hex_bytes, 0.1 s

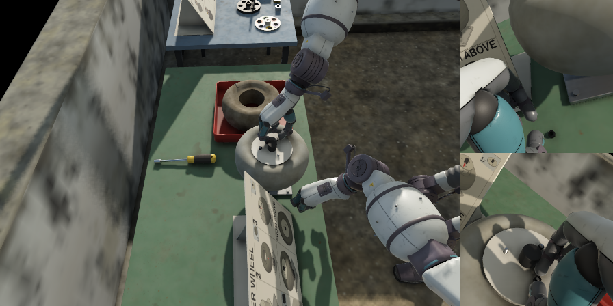R 111 871 712, 5 99 -13, -94 0 -35, 1, tips 24 43 134, 27 74 135, 9 54 91. L 214 1009 547, -3 99 13, 97 0 24, 6, tips 24 -39 133, 26 -77 136, 8 -54 93. Base. Camera 1043, -4 80 60, 100 4 0

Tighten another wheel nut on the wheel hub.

800800800800800800FF480081E8007F97E98008007FF810800800800800800800F23800800800800800800800800800800800800
